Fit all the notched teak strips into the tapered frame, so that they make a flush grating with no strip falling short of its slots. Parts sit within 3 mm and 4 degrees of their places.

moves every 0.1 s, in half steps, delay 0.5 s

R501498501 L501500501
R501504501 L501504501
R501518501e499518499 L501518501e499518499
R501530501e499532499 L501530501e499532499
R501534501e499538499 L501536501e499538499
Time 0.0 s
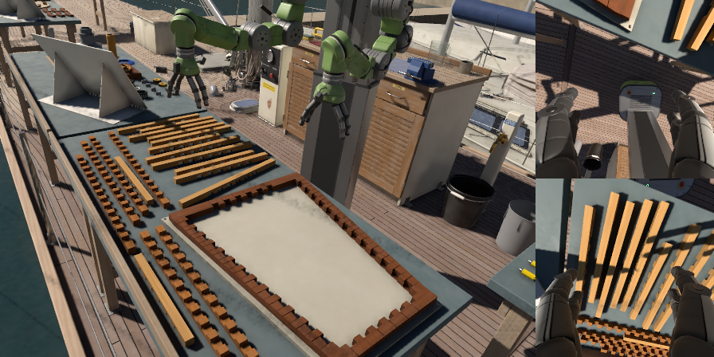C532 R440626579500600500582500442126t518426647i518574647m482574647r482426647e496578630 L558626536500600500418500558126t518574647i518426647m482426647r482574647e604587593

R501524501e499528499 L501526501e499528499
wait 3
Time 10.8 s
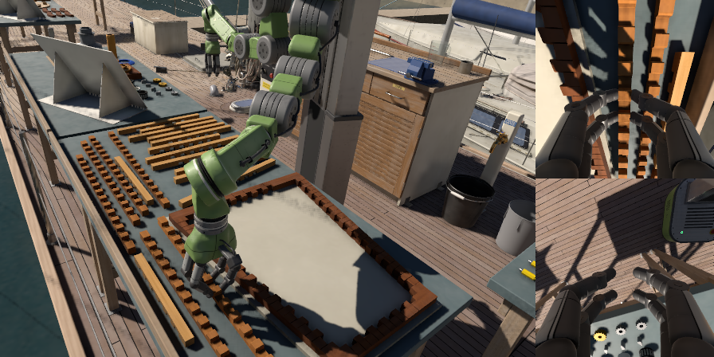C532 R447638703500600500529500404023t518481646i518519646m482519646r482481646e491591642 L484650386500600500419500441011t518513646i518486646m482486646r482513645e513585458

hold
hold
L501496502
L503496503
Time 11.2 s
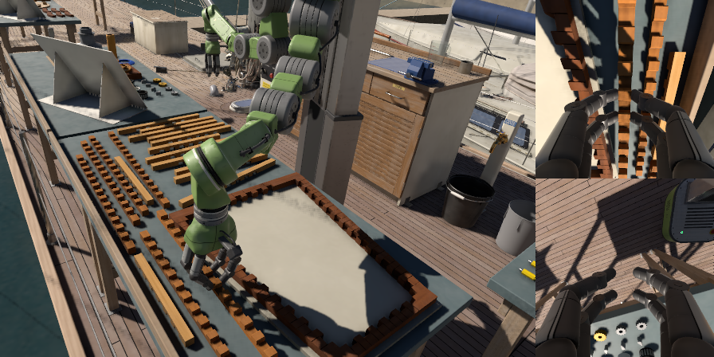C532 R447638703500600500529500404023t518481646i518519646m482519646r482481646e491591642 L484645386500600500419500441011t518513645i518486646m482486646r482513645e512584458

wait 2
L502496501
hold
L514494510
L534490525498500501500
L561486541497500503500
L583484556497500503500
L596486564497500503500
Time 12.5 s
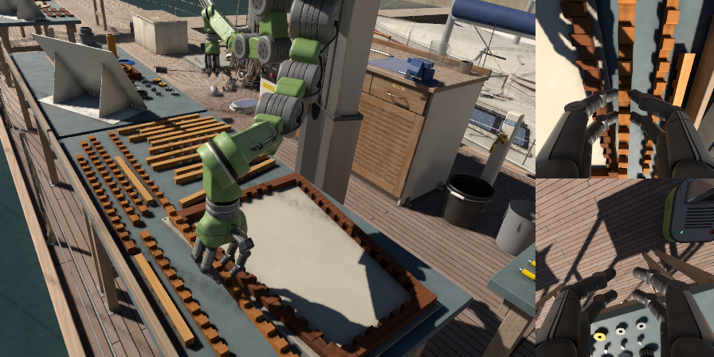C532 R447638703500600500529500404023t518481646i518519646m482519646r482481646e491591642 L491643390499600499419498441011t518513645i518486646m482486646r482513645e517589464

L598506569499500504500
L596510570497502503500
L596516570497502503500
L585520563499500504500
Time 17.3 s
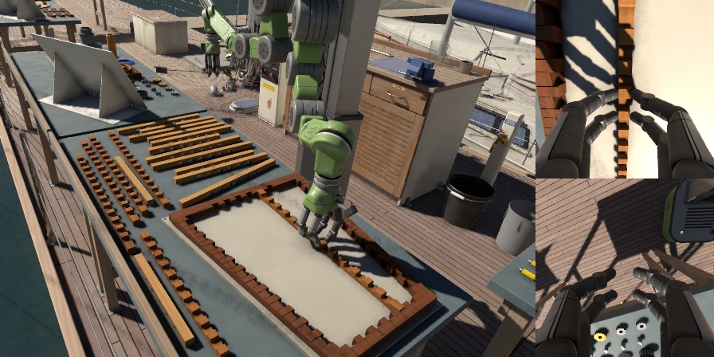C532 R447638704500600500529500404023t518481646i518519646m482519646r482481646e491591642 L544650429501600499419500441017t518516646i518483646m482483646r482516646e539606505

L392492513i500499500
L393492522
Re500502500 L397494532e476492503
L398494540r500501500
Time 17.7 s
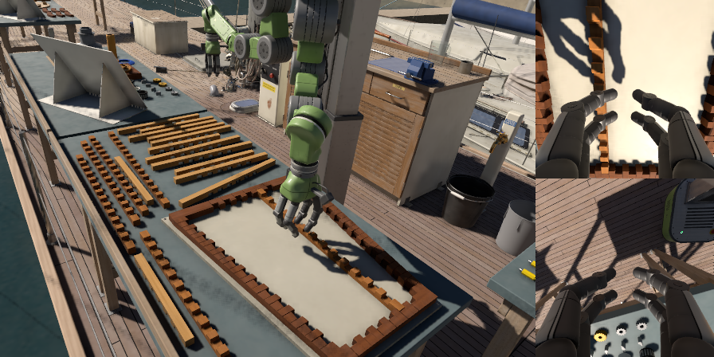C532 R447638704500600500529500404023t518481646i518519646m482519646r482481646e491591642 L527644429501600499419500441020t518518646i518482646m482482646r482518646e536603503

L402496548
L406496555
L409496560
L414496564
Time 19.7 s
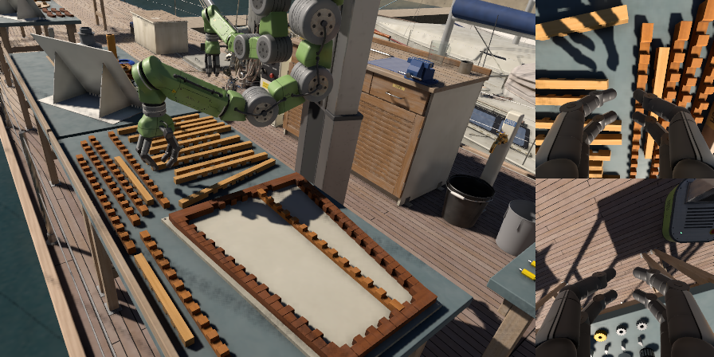C532 R447638704500600500529500404023t518481646i518519646m482519646r482481646e491591642 L435641489501600499419501442022t518519646i518481646m482481646r482520646e504603512

L426504578
L427506576
L430506575
L442504560
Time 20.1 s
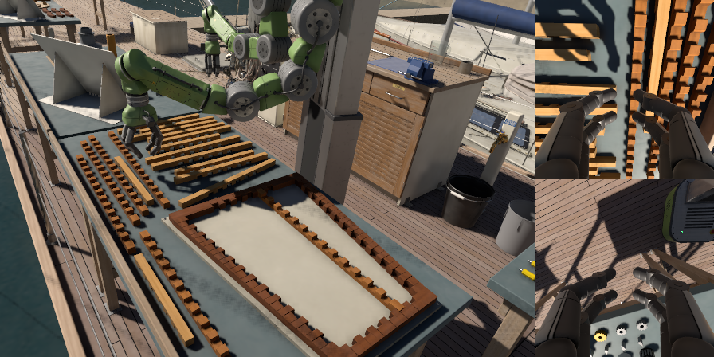C532 R447638704500600500529500404023t518481646i518519646m482519646r482481646e491591642 L417642509501600499419501442022t518519646i518481646m482481646r482520646e492602516

L458502544
L479502521
L494500505
L503498497501500502500
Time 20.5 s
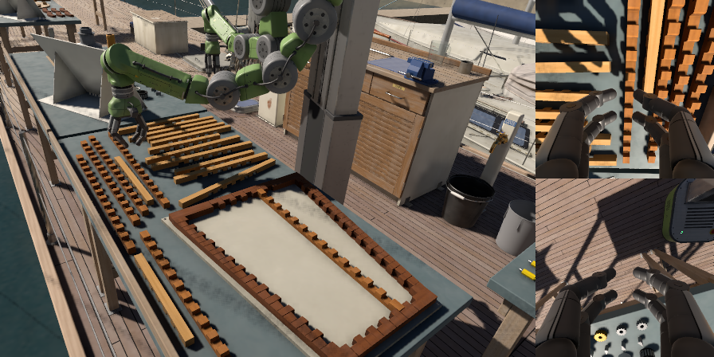C532 R447638704500600500529500404023t518481646i518519646m482519646r482481646e491591642 L401644525502600499419501442022t518519646i518481646m482481646r482520646e478597523

hold
L503502497
L501516498
L501530498
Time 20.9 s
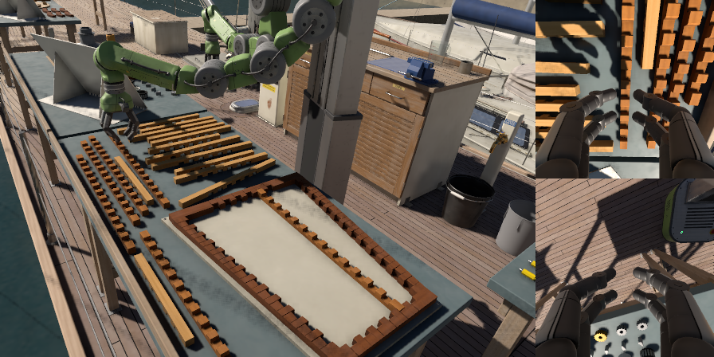C532 R447638704500600500529500404023t518481646i518519646m482519646r482481646e491591642 L393644534501600499419501442022t518519646i518481646m482481646r482520646e470590528

L502536499
L505538497
L505532497
L504524499t500499500i500502500m500502500r500498500
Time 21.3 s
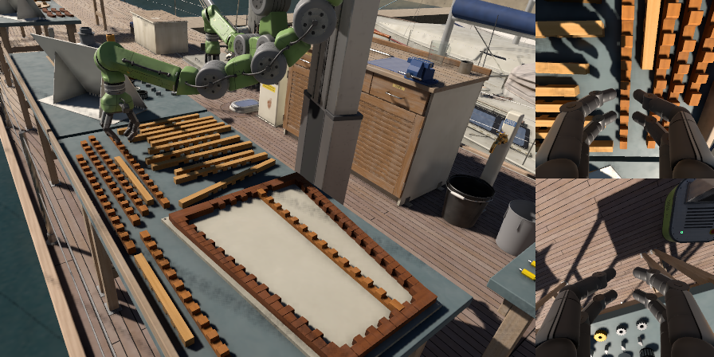C532 R447638704500600500529500404023t518481646i518519646m482519646r482481646e491591642 L394645534500600500419500442022t518519646i518481646m482481646r482520646e470590528

L502512499t500496500i500504500m500504500r500496500
L502504499i500504500
Li500505500m500504500r500496500
Lt500501500i500505500m500504500r500496500
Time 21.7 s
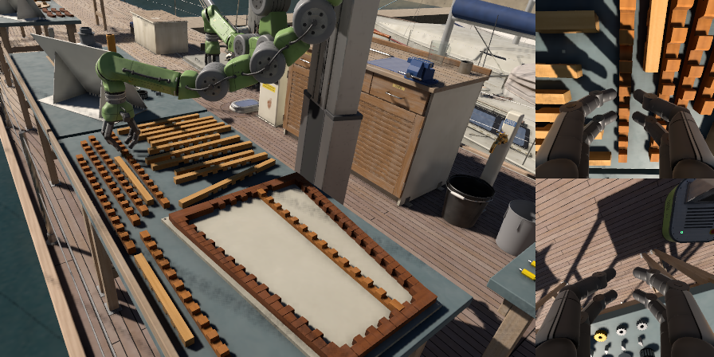C532 R447638704500600500529500404023t518481646i518519646m482519646r482481646e491591642 L393653534501600500419500442022t518519646i518481646m482481646r482520646e470592528

L502498499t500501500i500501500m500501500r500499500
L502496499t500490496i500515494m500515494r500486494
L502486499t500479491i500529485m500528485r500472485
L502474499t500473486i500537476m500537477r500463477
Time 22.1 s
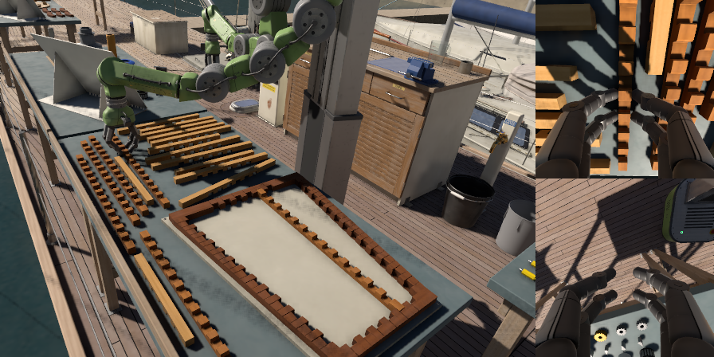C532 R447638704500600500529500404023t518481646i518519646m482519646r482481646e491591642 L393655533500600500419500442017t518516646i518483646m482483646r482517646e471593528

L502462499i500536477
L504456499
L502458499m500535479r500465479
L502468499
L502482499500500500500
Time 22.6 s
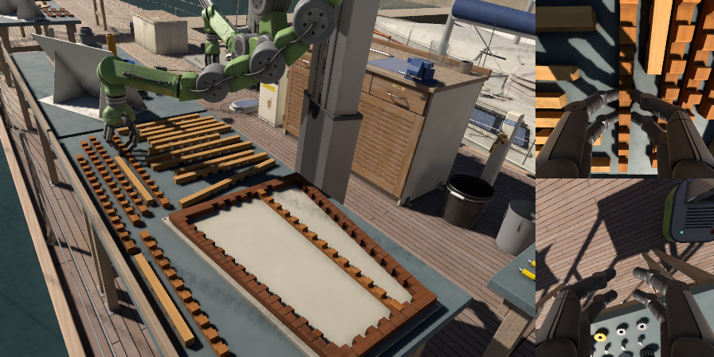C532 R447638704500600500529500404023t518481646i518519646m482519646r482481646e491591642 L393654534500600500419500442012t518515646i518487646m482486646r482514645e471593528

hold
hold
hold
hold
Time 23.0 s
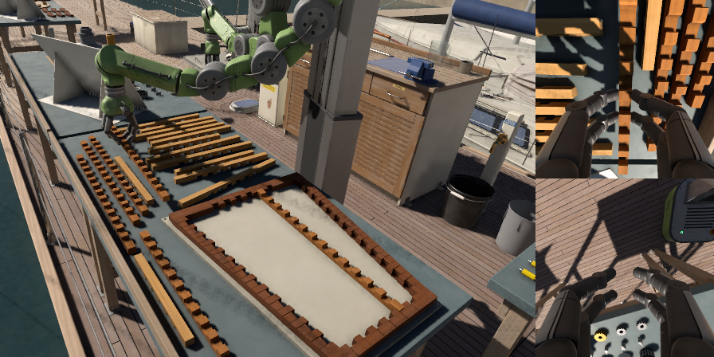C532 R447638704500600500529500404023t518481646i518519646m482519646r482481646e491591642 L394646534500600500419500442011t518514645i518487646m482487645r482514645e471591528

hold
L505498497
hold
hold
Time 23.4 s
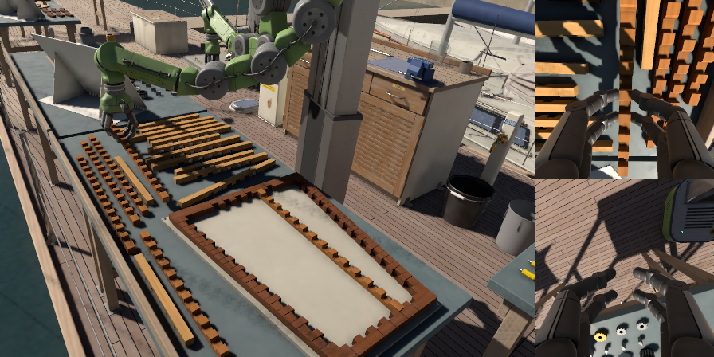C532 R447638704500600500529500404023t518481646i518519646m482519646r482481646e491591642 L393645534500600500419500442011t518514646i518487646m482487645r482514645e470591528

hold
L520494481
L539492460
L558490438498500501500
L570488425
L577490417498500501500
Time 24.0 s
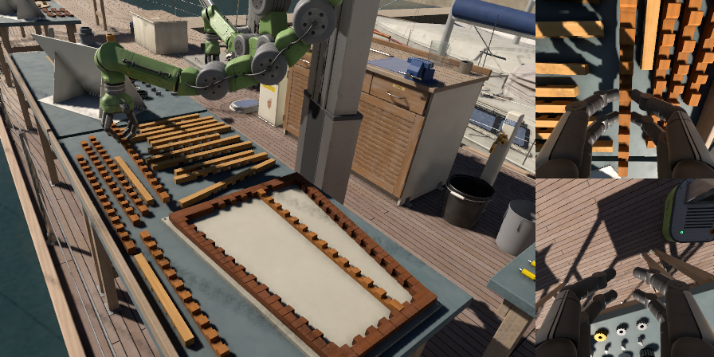C532 R447638704500600500529500404023t518481646i518519646m482519646r482481646e491591642 L394645533500600500419500442011t518514646i518487646m482487645r482514645e471591527

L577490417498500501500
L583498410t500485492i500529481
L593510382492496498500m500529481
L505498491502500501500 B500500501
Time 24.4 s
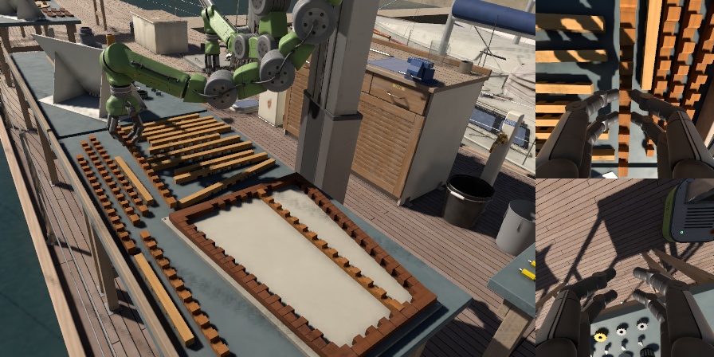C532 R447638704500600500529500404023t518481646i518519646m482519646r482481646e491591642 L400643526499600500419499442011t518514646i518487646m482487645r482514645e477596524

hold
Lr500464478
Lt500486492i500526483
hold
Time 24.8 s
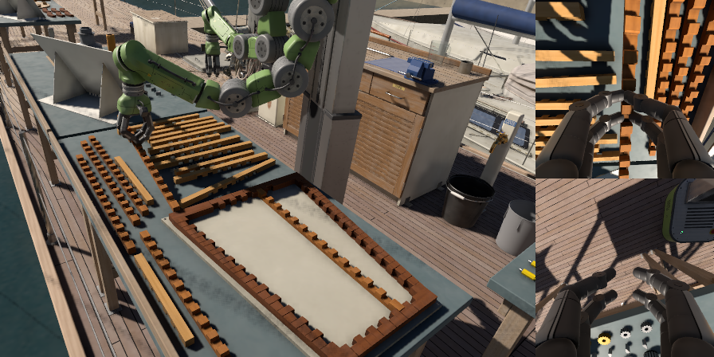C532 R446640707500600499528499404023t518481646i518519646m482519646r482481646e491591643 L410639519495600501417497444000t518504641i518494643m482492644r482514646e488602520

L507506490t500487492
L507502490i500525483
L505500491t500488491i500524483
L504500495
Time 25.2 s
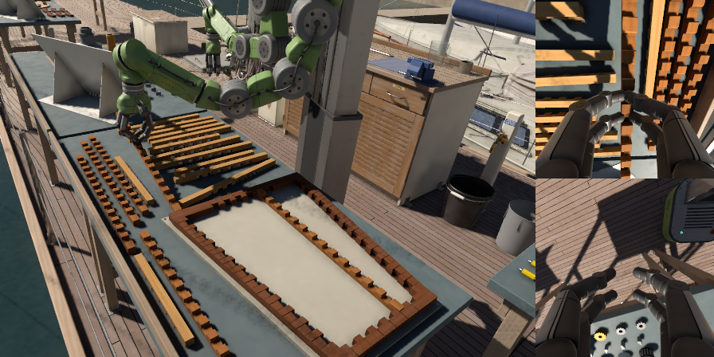C532 R448638703500600500528500404023t518481646i518519646m482519646r482481646e492591642 L410638519493600504417497444000t518504642i518495642m482492643r482514646e487601520

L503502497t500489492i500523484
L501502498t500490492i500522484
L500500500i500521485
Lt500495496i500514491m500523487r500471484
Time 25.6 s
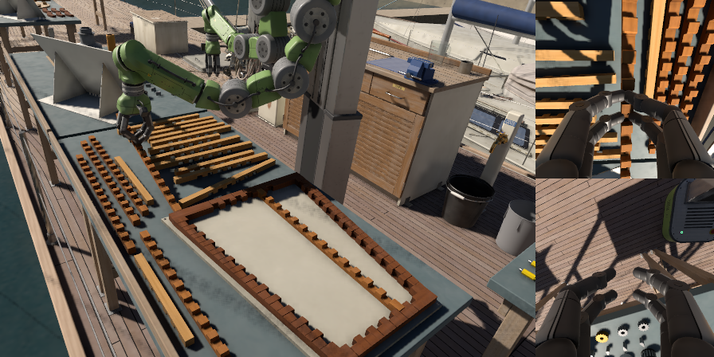C532 R447639705500600500528500404023t518481646i518519646m482519646r482481646e491591643 L410638519494600503417497444000t518504642i518495642m482492644r482514646e487602520

L502498501t500501500i500505497m500514493r500479490
Lt500507503i500495502m500505498r500489495
Lt500512505i500486505m500497501r500498499
Li500487505m500497501
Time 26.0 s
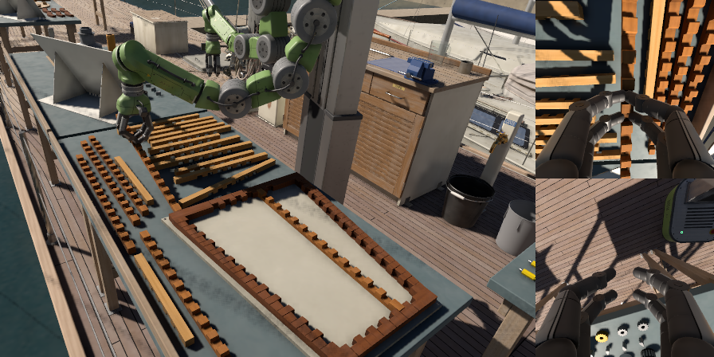C532 R447638705500600500528500404023t518481646i518519646m482519646r482481646e491591643 L410639519494600503417497444000t518506640i518496641m482492644r482514646e486601520

Lt500497499i500504498m500510495r500487494
Lt500482492i500524487m500524487r500475486
Lt500506502i500494502m500495503r500505503
Lt500509505i500491506m500496504r500504504
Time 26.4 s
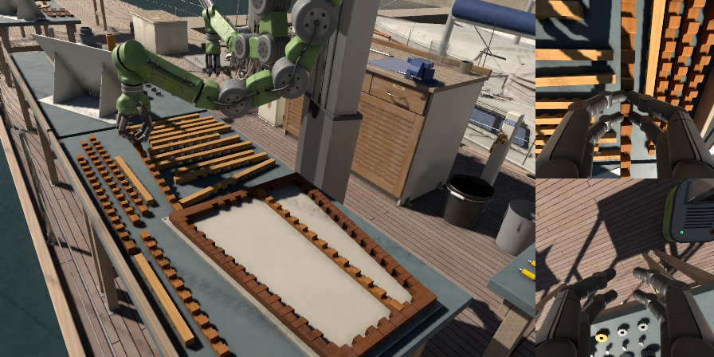C532 R447638704500600500528500404023t518481646i518519646m482519646r482481646e491591643 L410639519495600502417497444001t518511641i518494642m482491644r482513646e486601521

Lt500508505i500491506m500497504
Li500499502m500501501r500498501
Lt500498500i500503500m500504500r500496500
Lt500497500i500504500m500504500r500496500
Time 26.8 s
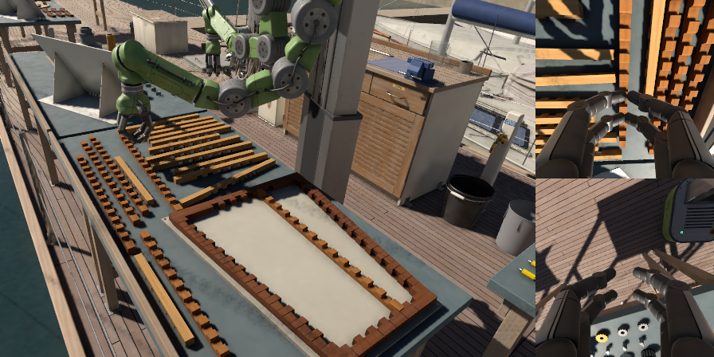C532 R447638705500600500528500404023t518481646i518519646m482519646r482481646e491591643 L410639519495600502417497444000t518509641i518497640m482495642r482506642e486601521

Lt500496500i500504500m500504500r500496500
Li500504500m500503500
Lt500496500i500505500
Lt500495500i500505499
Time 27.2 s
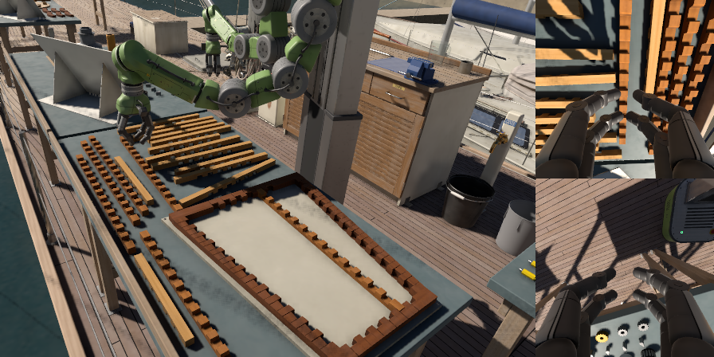C532 R447638705500600500528500404023t518481646i518519646m482519646r482481646e491591643 L410639519495600502417497444016t518518646i518486647m482491646r482510646e486601521

R501500502 L506496493t500502500i500493500m500492499r500508499
R502502509 L517492478t500508500i500487500m500487499r500513499
R502502513 L531490459499500498500
L543494438499500496500
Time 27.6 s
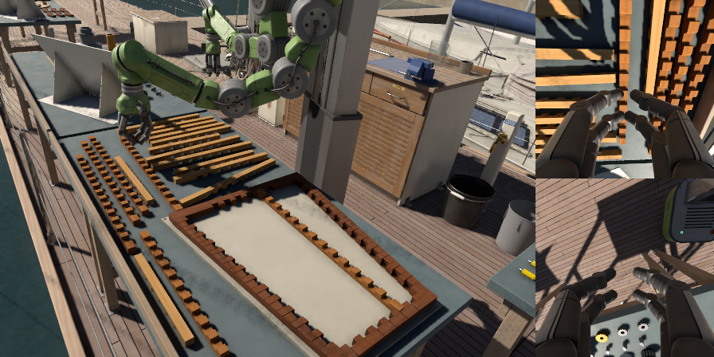C532 R447638705500600500528500404023t518481646i518519646m482519646r482481646e491591643 L410639519495600502417497444008t518514646i518491647m482493647r482507647e486601521

L553504426498500493500
R502498499 L556518423
L550526429497500495500
Re499502502 L539526447e525502486
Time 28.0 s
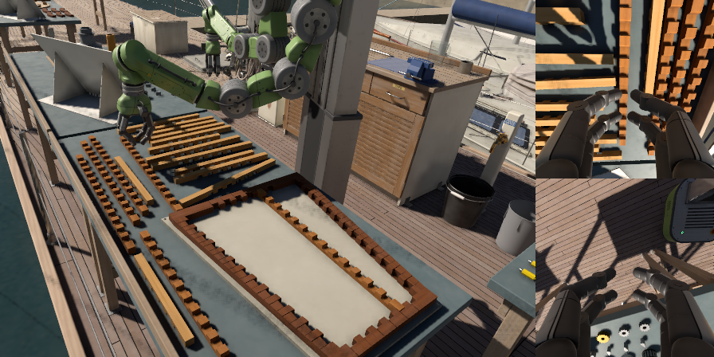C532 R447639706500600500528500404023t518481646i518519646m482519646r482481646e491591644 L412638517495600502417497444015t518517646i518486647m482486646r482515646e487601520

L524520467499500496500
L513512485
hold
hold
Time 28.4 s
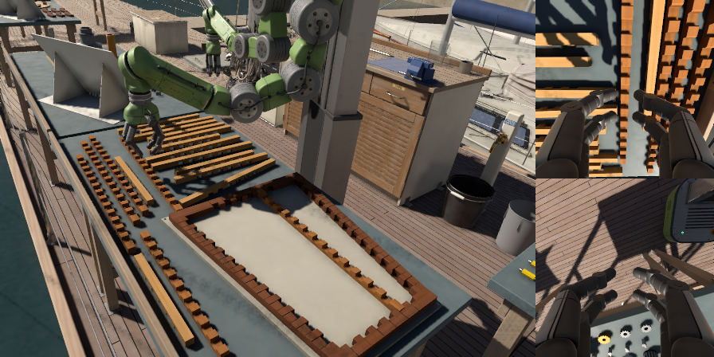C532 R447639707500600500528500404023t518481646i518519646m482519646r482481646e490591645 L422640502498600501417499444023t518520646i518481647m482481646r482520646e494602515

hold
hold
hold
R505496497
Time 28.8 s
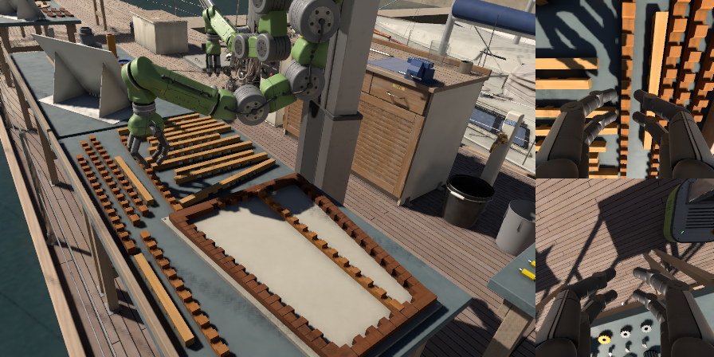C532 R447639707500600500528500404023t518481646i518519646m482519646r482481646e490591645 L426643496501600501417501444023t518520646i518481647m482481646r482520646e498603513

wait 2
R502498499 L502502499
L502522499498500499500
L501544498496500499500
L501550498
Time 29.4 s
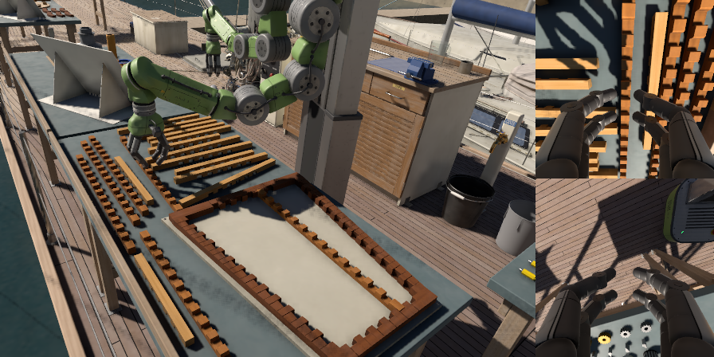C532 R447639707500600500528500404023t518481646i518519646m482519646r482481646e491591644 L426643496501600500417501444023t518520646i518481647m482481646r482520646e498603513

L502540499t500498500i500503500m500502500r500498500
L502524499t500495500i500505500m500505500r500496500
Li500505500r500496500
Lt500495500i500505500m500505500r500496500
